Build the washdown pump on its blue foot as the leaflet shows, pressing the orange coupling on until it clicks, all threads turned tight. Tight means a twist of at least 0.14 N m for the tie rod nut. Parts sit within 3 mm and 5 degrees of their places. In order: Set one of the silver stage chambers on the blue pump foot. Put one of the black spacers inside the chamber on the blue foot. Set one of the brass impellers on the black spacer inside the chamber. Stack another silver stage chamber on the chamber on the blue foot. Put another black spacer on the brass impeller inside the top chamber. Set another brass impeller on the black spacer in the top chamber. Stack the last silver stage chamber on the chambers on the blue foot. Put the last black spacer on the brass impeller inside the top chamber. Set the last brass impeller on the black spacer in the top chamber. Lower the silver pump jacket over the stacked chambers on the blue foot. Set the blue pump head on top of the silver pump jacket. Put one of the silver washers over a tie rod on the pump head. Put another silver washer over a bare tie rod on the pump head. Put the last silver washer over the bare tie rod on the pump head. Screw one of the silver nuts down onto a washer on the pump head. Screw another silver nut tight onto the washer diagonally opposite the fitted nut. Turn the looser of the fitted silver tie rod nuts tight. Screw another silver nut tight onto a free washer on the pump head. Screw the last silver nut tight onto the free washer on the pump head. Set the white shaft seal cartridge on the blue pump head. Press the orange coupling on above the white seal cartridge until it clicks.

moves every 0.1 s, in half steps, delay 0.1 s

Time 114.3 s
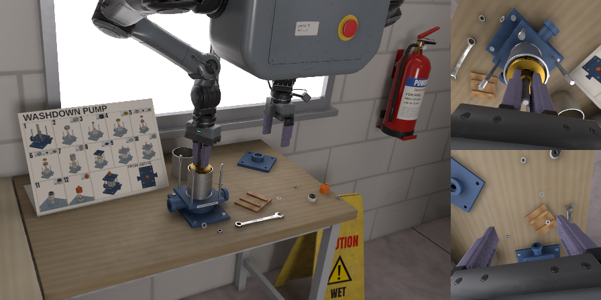C525 R560649594501600500547500412094e623542596 L501659560500600500415500552017e446549532

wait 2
L500508500
L500516500
L500518500
L500516500500500500511
L500510500
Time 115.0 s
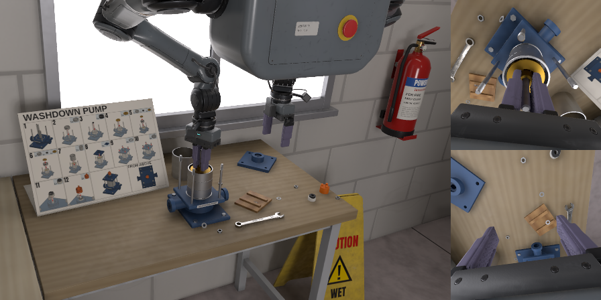C525 R560649594501600500547500412094e623542596 L501663560500600500415500552017e447552532

hold
hold
hold
hold
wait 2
R482496504 L500484500
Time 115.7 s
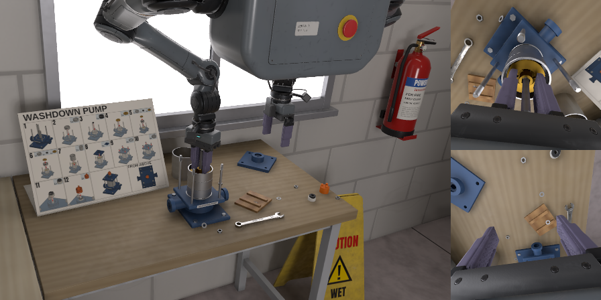C525 R560649594501600500547500412094e623542596 L501663560500600500415500552028e447552532

R460492511 L500464500
R432488518 L497440501
R414486522 L496422500e477452506
R401482524 L485416494e468444501
R399480528 L471422487500502500500
